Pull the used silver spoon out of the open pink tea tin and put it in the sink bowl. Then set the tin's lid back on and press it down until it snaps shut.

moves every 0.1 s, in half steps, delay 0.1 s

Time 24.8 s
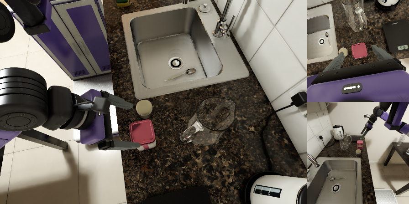C565 R479616286549587510521500402104e371593259

done
